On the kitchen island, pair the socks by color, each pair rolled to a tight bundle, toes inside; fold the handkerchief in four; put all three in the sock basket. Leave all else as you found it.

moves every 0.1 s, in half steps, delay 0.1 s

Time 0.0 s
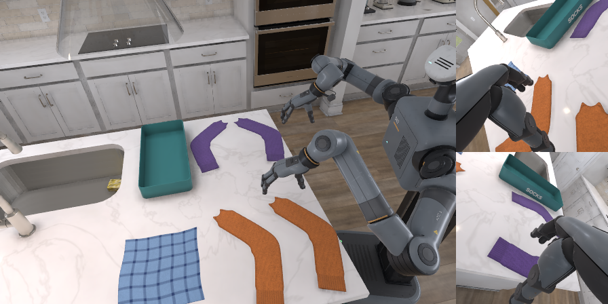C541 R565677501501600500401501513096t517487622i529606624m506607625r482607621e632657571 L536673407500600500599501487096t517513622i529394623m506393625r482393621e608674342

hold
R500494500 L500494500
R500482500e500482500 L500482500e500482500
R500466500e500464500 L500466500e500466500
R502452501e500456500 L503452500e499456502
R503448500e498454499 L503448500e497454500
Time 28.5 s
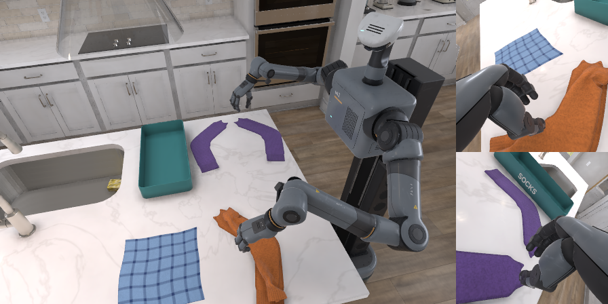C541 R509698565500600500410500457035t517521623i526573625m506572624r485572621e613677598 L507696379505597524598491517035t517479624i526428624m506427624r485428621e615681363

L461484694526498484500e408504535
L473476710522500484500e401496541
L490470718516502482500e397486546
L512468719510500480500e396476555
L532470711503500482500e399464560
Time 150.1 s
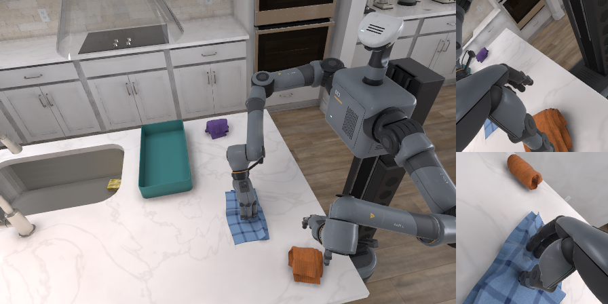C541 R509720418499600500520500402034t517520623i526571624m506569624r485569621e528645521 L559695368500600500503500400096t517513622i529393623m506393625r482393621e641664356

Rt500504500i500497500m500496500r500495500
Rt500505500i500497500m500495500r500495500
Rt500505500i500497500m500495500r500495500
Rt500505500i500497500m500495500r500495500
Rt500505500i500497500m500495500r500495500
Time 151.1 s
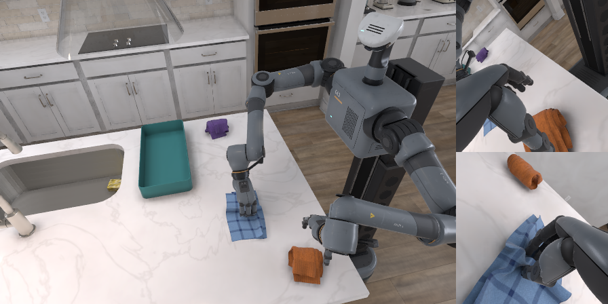C541 R508720418499600500520500402012t517530624i525563625m506555625r487553621e528645521 L559695368500600500503500400096t517513622i529393623m506393625r482393621e641664356

Rt500507500i499494500m500495500r500496500
Rt500507500i499494500m500495500r500497500
Rt500508499i499493499
Rt500503499i499493499
Ri499493499m500498499
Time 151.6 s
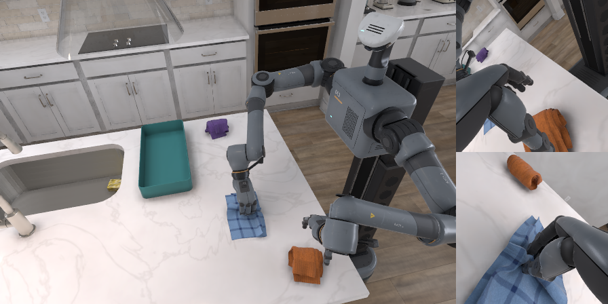C541 R509720418499600500520500402001t516535625i524555625m506550626r487548621e528645521 L559695368500600500503500400096t517513622i529393623m506393625r482393621e641664356

Rt501505499
Rt502519494i499492496m500494497
Rt504531488i499486493m500491495
Rt505539481i499482490m500488493
hold
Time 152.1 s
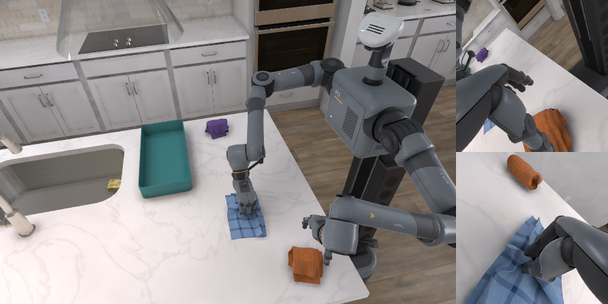C541 R509720418499600500520500402000t516535625i524551625m506550626r487548621e528645521 L559695368500600500503500400096t517513622i529393623m506393625r482393621e641664356

hold
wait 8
R499506502t505537482
R499500502e500492497
R500490500
R500476500
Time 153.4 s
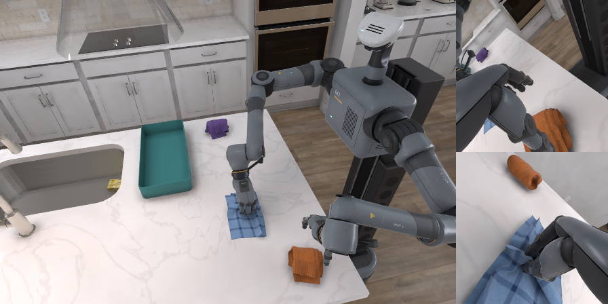C541 R508719418499600500520500402000t516536624i524551624m506552626r487548621e528644521 L559695368500600500503500400096t517513622i529393623m506393625r482393621e641664356

R502456501
R502440501m500485492
R502434501
R501438498e501464506
R500452500
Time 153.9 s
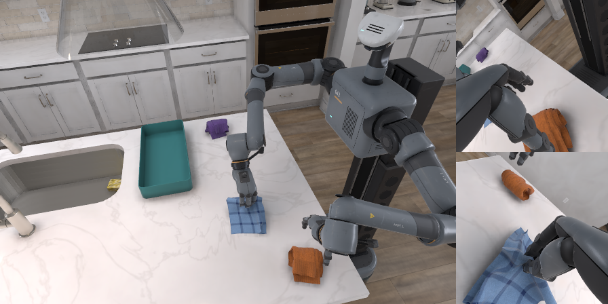C541 R509706418499600500520500402000t516537624i524551624m506552627r487548621e528638523 L559695368500600500503500400096t517513622i529393623m506393625r482393621e641664356

R500468500
R500482500
hold
hold
hold
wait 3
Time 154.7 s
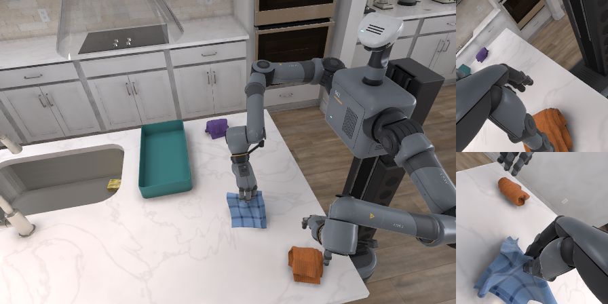C541 R509700418500600500520500402000t516537624i524551624m506552627r487548621e528634524 L559695367500600500503500400096t517513622i529393623m506393625r482393621e641664356

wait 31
R496490509500504500500
R490478520500508500500
R484460535500514500500
R480448548500518500500
R477440555500522500500
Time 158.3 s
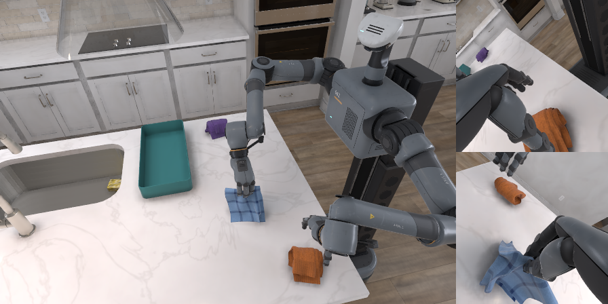C541 R507695422500600500514500401000t516537624i524551624m506552627r487548621e528630529 L559695367500600501503501400096t517513622i529393623m506393625r482393621e641664356

R474440560501526498500e512454558
R471450568501532498500e517454562
R466466574500536500500e521462567
R460480585500542500500e526468573
R457488593500546500500e530470571
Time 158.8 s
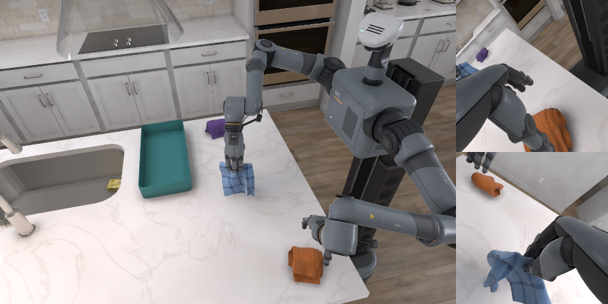C541 R499682439500600500487500401000t515537624i524551624m506552627r487548621e532619546 L559695367500600501503501400096t517513622i529393623m506393625r482393621e641664356

R458494595500548500500
R458496595500548500500
R456496594500548500500
R457496593500548500500
R458496595500550500500e533492546
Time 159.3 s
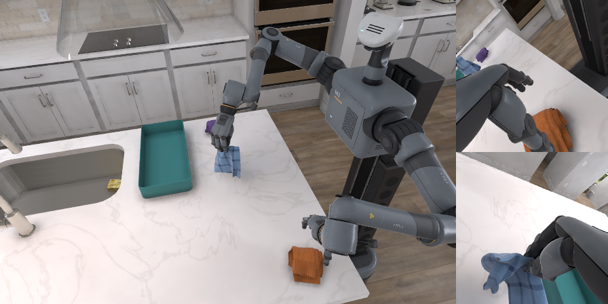C541 R487679464500600500445500416000t515538624i524551624m506552627r487548621e540614564 L559695368500600501503501400096t517513622i529393623m506393625r482393621e641664356

R458494595500548500500e532492541
R457494593500548500500e529498536
R456496591501548498500
R451502578500542500500
R445510562499536502500
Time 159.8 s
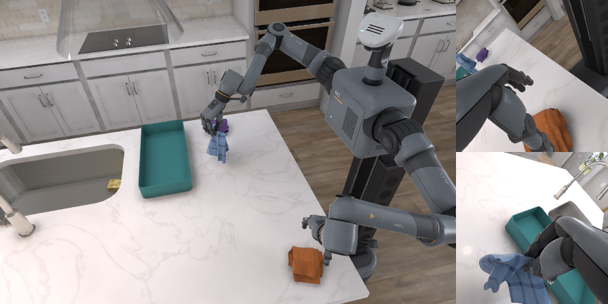C541 R475678490500600500414500449000t515538624i524551624m506552627r487548621e548614575 L559695368500600501503501400096t517513622i529393623m506393625r482393621e641664356

R437522539500528503500
R431528519500520503500
R427532509500516503500e465512463
R426532506500514503500
R429534505499514504500
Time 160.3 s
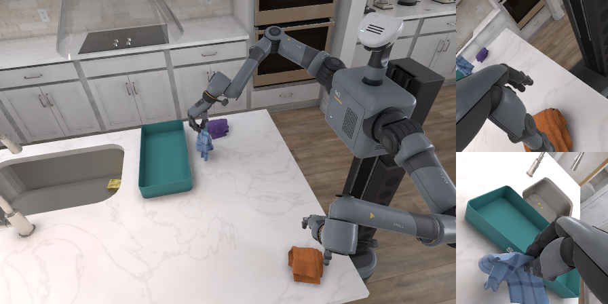C541 R458684500499600499404499472000t514538624i524551624m506552627r487548621e544617572 L559695368500600500503500400096t517513622i529393623m506393625r482393621e641664356

R432536502498512506500
R437534499500508507500
R440536494499504509500
R444538489497500510500
R445536487497500510500
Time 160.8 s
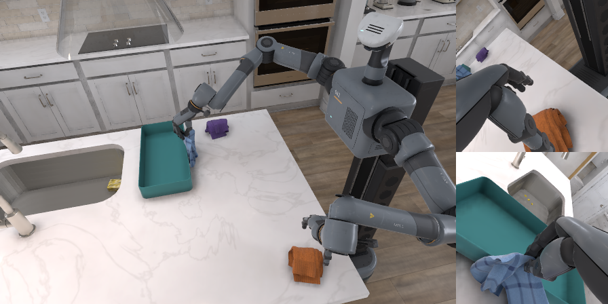C541 R440694500494600499402494482000t514538624i524551624m506552627r487548621e535625561 L559695368500600500503500400096t517513622i529393623m506393625r482393621e641664356

R447536488499500512500e479532458
R449538488498498513500
R454540489498498516500
R459540492497500518500
R463538493495500521500
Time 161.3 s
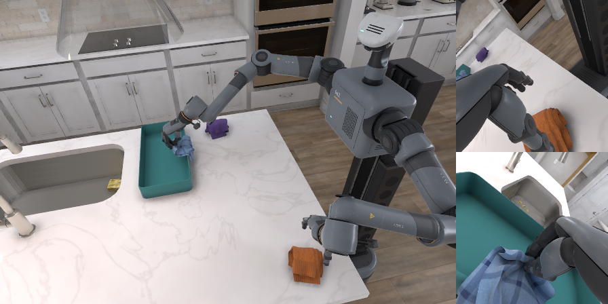C541 R425704498484599497403484481000t514538624i524551624m506552627r487548621e530635551 L559695367500600500503500400096t517513622i529393623m506393625r482393621e641664356

R469538492495500524500
R469532492496500522500
R469522492496500519500
R476514495497500515500
R485510497497500510500
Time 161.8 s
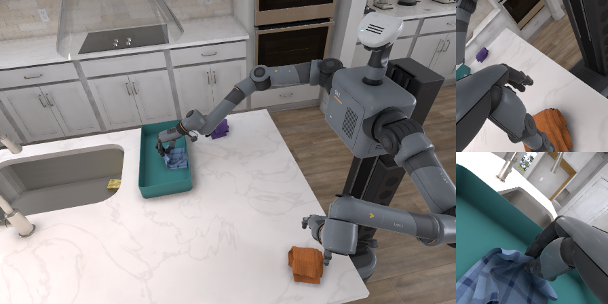C541 R415713496466594494408466483000t514538624i524551624m506552627r487548621e530651545 L559695368500600500503500400096t517513622i529393623m506393625r482393621e641664356

hold
R497500500
hold
hold
hold
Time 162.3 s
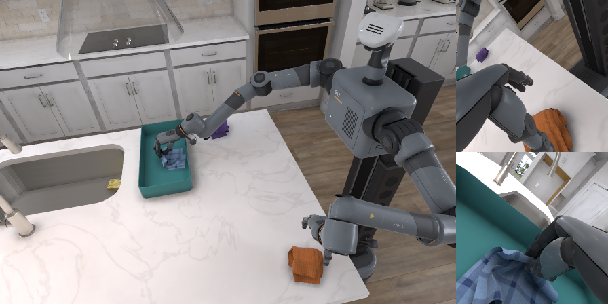C541 R413714495462592493409461483000t514538624i524551624m506552627r487548621e530655543 L559695368500600500503500400096t517513622i529393623m506393625r482393621e641664356

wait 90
Rt507535483
Rt505524490i499492496m500494496r499508502
R500498500t502491502i502521504m500522502r497531505
Rt502457500i504546502m500547500r495551501
Rt502449499i505550498m500549498r496548497
Rt501460496i503534495m500531496
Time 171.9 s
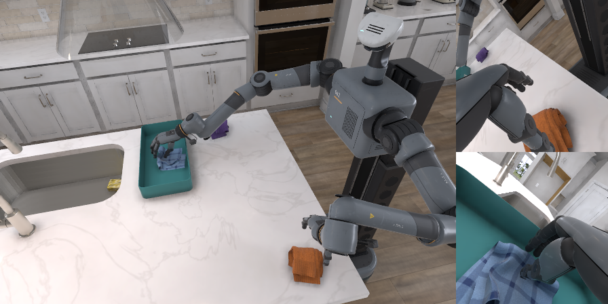C541 R413714495462592493409461483053t516515626i527584628m506585629r484588625e530655543 L559695367500600500503500400096t517513622i529393623m506393625r482393621e641664356

Rm500513496
Rm500505499
hold
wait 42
R500498500
R502496501
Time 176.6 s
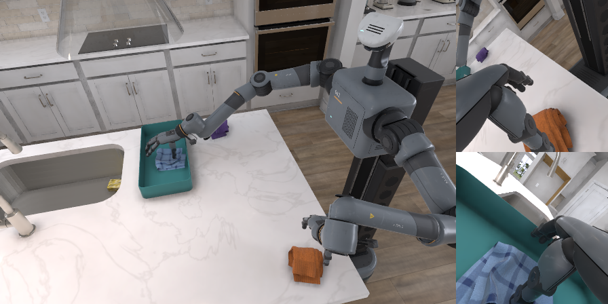C541 R413714495462592493409461483096t517487622i529607623m506607625r482607621e530655543 L559695367500600500503500400096t517513622i529393623m506393625r482393621e641664356

R502494501
R500492500
R500486500
R500480500
R502470501
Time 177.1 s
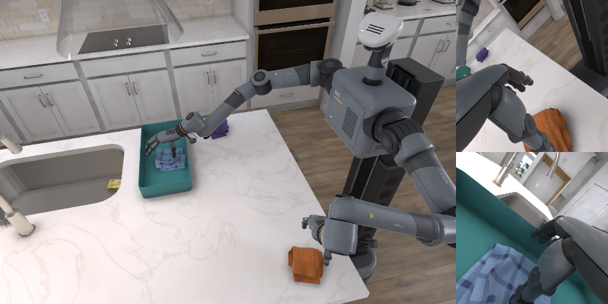C541 R413712495462592493409461483096t517487622i529607623m506607625r482607621e530654544 L559695368500600500503500400096t517513622i529393623m506393625r482393621e641664356

R503460502
R507444500e498456520
R510430503e501442526
R516426505e502442531
R520426510498504499500e509446531 L500500500e507484497
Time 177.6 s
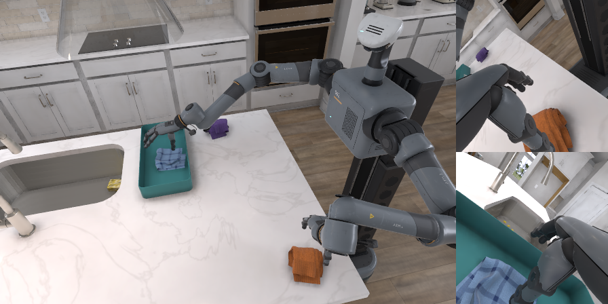C541 R414699495462592493409461483096t517487622i529607623m506607625r482607621e530644549 L559695368500600500503500400096t517513622i529393623m506393625r482393621e641664356

R531446522498516496500 L497502500e506476495
R543468539496530492500 L496502499e499478494
R554490552493542490500 L492502497e494486495
R561502562491550489500 L491502496
R566510565491554486500 L491504499
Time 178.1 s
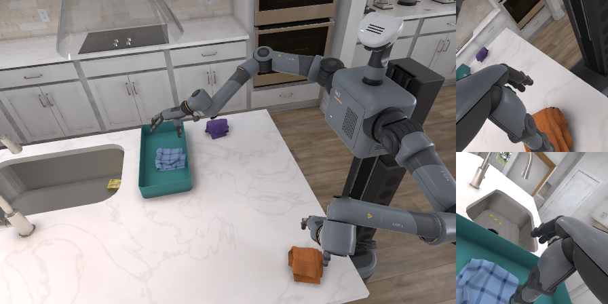C541 R424687503465594497406465503096t517487622i529607623m506607625r482607621e534633560 L558695367500600500503500400096t517513622i529393623m506393625r482393621e641659355

R566512565491554486500 L491504499
R567512568492556487500e517486527 L490504497
R567512568492556487500e517486525 L491504496
R567514568491556486500e515490521 L492504497
R565518570491556486500e515494521 L496504499
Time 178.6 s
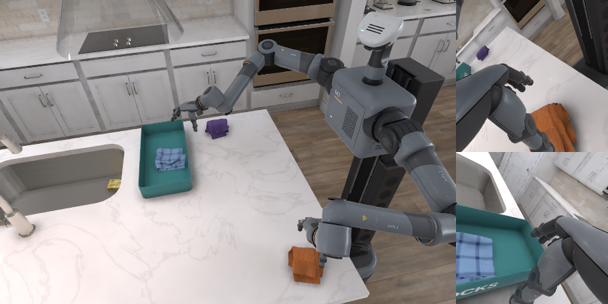C541 R443690522476597504417477552096t517487622i529607623m506607625r482607621e539630570 L555696366500600501503501400096t517513622i529393623m506393625r482393621e638659354

R564518569491556486500e515498521 L496504499
R565522570491556486500e516498522 L497504498
R565524570491556486500e518498523 L497504498
R565522570492556484500e516496519 L497504498
R560524564492552487500 L497510500
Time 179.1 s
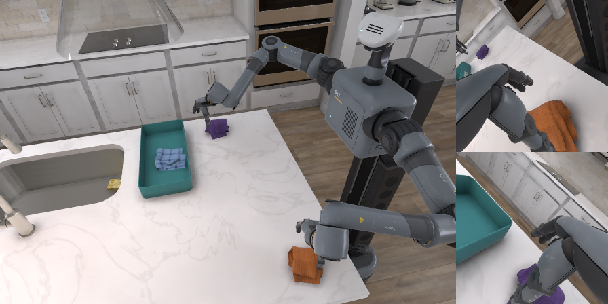C541 R461695540490599503453492588096t517487622i529607623m506607625r482607621e544629576 L554698366500600501503501400096t517513622i529393623m506393625r482393621e637660354

R555530557494546488500 L497516500
R538542543494532491500 L498530499
R520556524496518495500 L498548499
R507560507500508497500 L500556500
R500558500 L498554499
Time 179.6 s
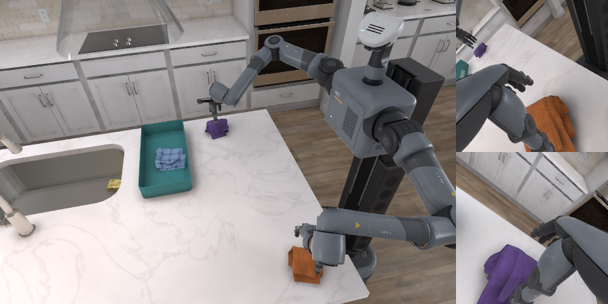C541 R474704553499600499486501599096t517487622i529607623m506607625r482607621e547631581 L554705366500600501503501400096t517513622i529393623m506393625r482393621e637662355

R500552500 L501546498
R500544500 L500536500
R502530501 L502526501
R500520500 L502518501
R500512500
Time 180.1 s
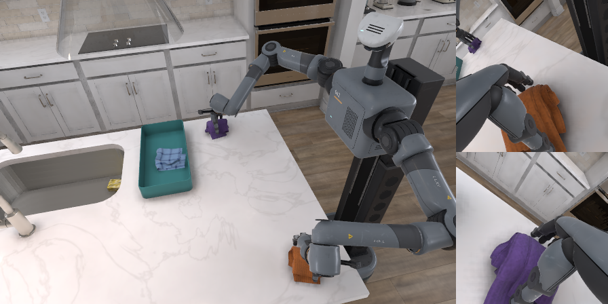C541 R474717553500600500487500599096t517487622i529607623m506607625r482607621e545636579 L553716366500600501503501400096t517513622i529393623m506393625r482393621e637667356

L500504500
L500500500
hold
hold
hold
hold
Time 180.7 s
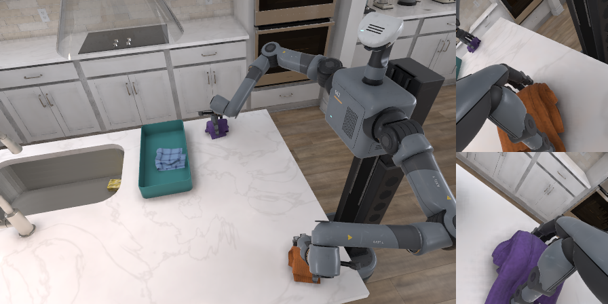C541 R474719553500600500487500599096t517487622i529607623m506607625r482607621e545637579 L553717366500600501503501400096t517513622i529393623m506393625r482393621e637667356

R500500500
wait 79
Rt500502501i500497501m500499500 Lt500497501i500501500r500501500
Rt500513502i499489502m500494500r501494500 Lt500487502i499506502m500506500r501506500
Rt500518502i498485501m500488500r501488500 Lt500482502i499511501m500512500r501512500
Ri499487500m500488500r501489500 Lt500485501i499515501m500512500r501512500
Rt500510500i499490500m500489500r501489500 Lt500489500i499511500m500512500r501512500
Rt500511500i499489500m500488500r501489500 Lt500489500i499510500m500512500r501512500
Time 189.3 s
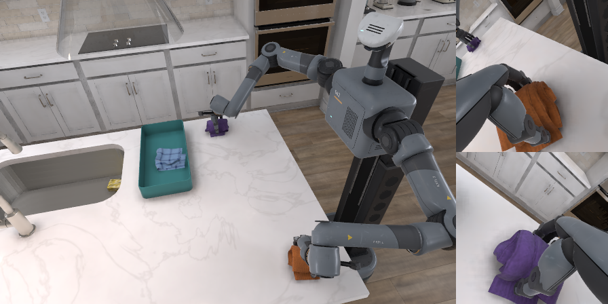C541 R474719553500600500487500599071t517504624i528590625m506595625r483595621e545637579 L553717366500600501503501400072t517495624i528408625m506405625r483406621e637667356

Rt500513500i499488500m500488500r501489500 Lt500488500i499511500m500512500r501512500
Rt500511500i499489500m500488500r501489500 Lt500489500i499511500m500512500r501512500
Rt500503500i500495500m500489500r501488500 Lt500497500i499511500m500511500r501510500
Rt500502500i500496500m500495500r500495500 Lt500499500i500505500m500505500r500505500
Rt500502500m500495500r500495500 Lt500498500i500504500m500504500r500503500
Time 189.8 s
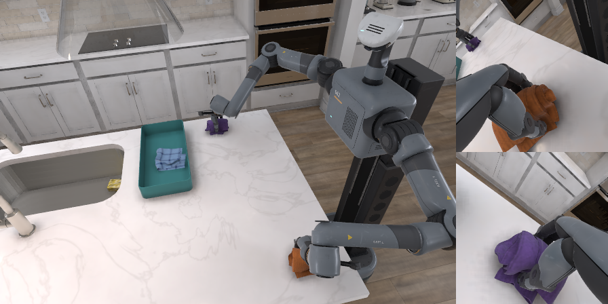C541 R474719553500600500487500599043t517517624i526576625m506577625r485577621e545637579 L553717366500600501503501400044t517484624i526424625m506424625r485424621e637667356

Rt500503500
Rt501512498i499492499m500495499r501492499 Lt500499500m500501500r500504500
Rt501522495i499486497m500493498r501492499 Lt501486498i499509499m500505499r501507500
Rm500493498r501493500 Lt501477495i499514497m500508498
Rt500508498i500494499m500495499r501494500 Lt501480495i499513497r501506500
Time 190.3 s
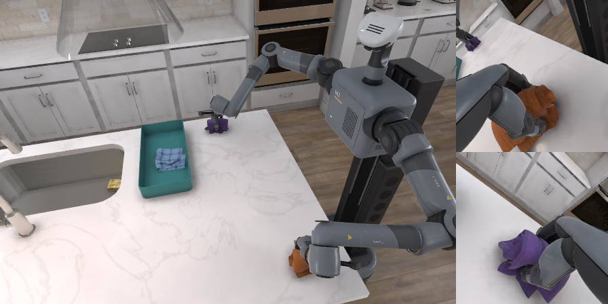C541 R474719553500600500487500599021t518531622i525565623m506570624r485569621e545637579 L553717366500600501503501400032t517477623i526430625m506428624r485430621e637667356

Rt500501500i500497500m500497500r500495500 Lt500491498i499507499m500505500r501506500
Rt500499501i500498501r500496500 Lt500498500i500504500
Rt500498501i500499501m500498501r500497500 Lt500500501i500503500r500504500
Rr500497500 Lt500501500r500504500
Rm500498500r500496500 Lr500504499
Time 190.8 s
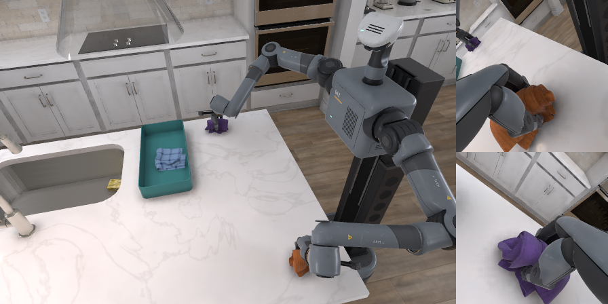C541 R474719553500600500487500599022t518527623i525565625m506567624r486563621e545637579 L554717366500600501503501400023t517473623i525434624m506433624r486436622e637667356

Rt499501500m500498500 Lt500499500i500502500
Rt499500500 Lt500499500
Li500501500
Rr500498499
Lt500499500
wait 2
R500490500500496500500 L500490500500496500500r500501500
R500476500500490500500 L500478500500492500500i500501500
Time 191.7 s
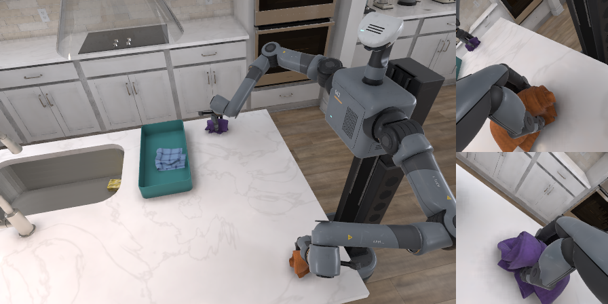C541 R474719553500600500487500599023t517525623i525565625m506566625r486560621e545637579 L554717366500600501503501400026t517476624i525434625m506434624r486439621e637667356

R500454500500484500500e515472513 L500460500500486500500
R500440500500478500500e521464518 L499444502500482500500
R497434498500474500500 L491438509500480500500e509476494
R492440497502474501500 L480446518502478501500e502480494
R478452494503472502500 L455456534502476501500r500501500
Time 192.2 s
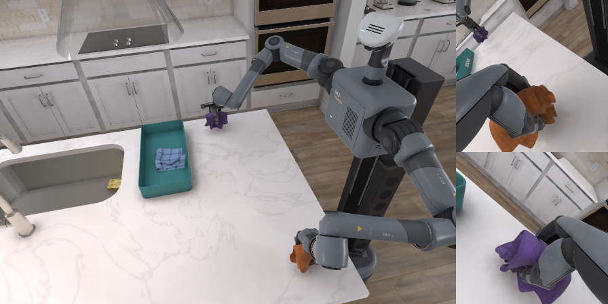C541 R474706553500600500471500596023t517525623i525565625m506566625r486560621e549630583 L553706366500600500517500401026t517477624i525434625m506434624r486439621e640663356

R465468490503472502500 L434468551503476502500
R458478487503472502500 L420476563505478504500
R456482485505472504500 L413482568505478504500
R456480485505472504500 L411484571505476504500
R459480485505472504500 L413484573506476505500
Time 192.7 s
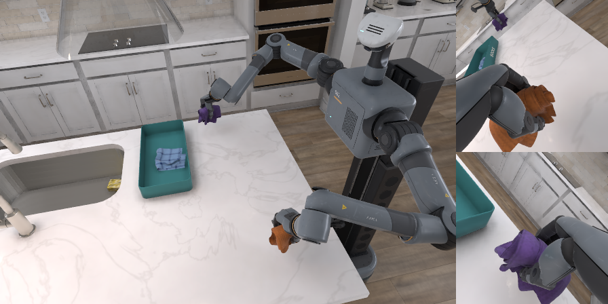C541 R464697550497600503447496584023t517525623i525565625m506566625r486559621e550628582 L535697380498600503537504407026t517477624i525434625m506434624r486439621e630663354

R459482485504472505500 L413482573506476505500
R458484487504472505500 L413482573505476506500
R458482487504472505500e493496493 L410482573505476506500
R458482487504472505500e491492489 L410484573505476504500
R458484487504472505500 L413484573505476504500
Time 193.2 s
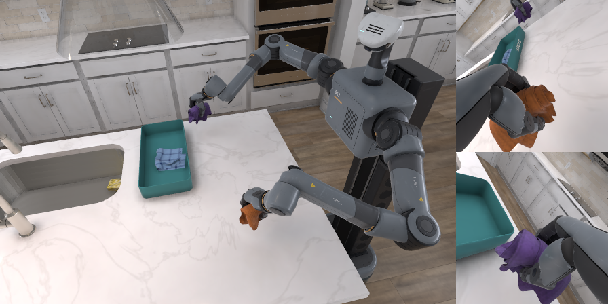C541 R453692546493600506426491567023t517525623i525565625m506566625r486559621e547628580 L511692400494600508557509418026t517477624i525434625m506434624r486439621e610667357

R456484485504472505500 L413486573505478506500
R459488485504472505500 L413490573504478508500
R461494486504472505500 L413498575506476509500
R462502487502474504500 L415504576505476511500
R462506487501474506500 L416508575505478511500
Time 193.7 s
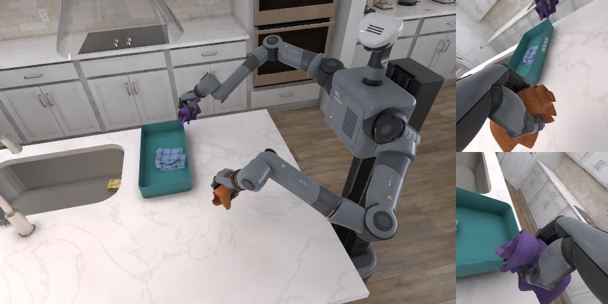C541 R441689542487599507412485545023t517525623i525565625m506566625r486559621e545629577 L488689419488599511573516433026t517477624i525434625m506434624r486439621e590671366

R463508486501472506500 L415510576505478511500
R463506486501472506500 L415510576506478512500
R463506486501474506500 L414510578505478514500
R463508486501474506500 L415510576503476512500
R462506487501474506500 L415510576503476512500
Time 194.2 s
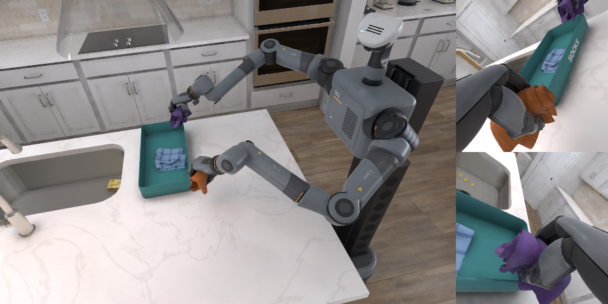C541 R430691538482598504404481521023t517525623i525565625m506566625r486559621e542632574 L464691440478597513583526450026t517476624i525434625m506434624r486439621e573674383

R462506487499474504500 L415510576505478511500
R463506486499474504500e485504477 L419510574505478511500
R467506488501476506500 L426510568505480511500
R474502491501482506500 L445508552503484510500
R485502494500488503500 L465506534500490507500
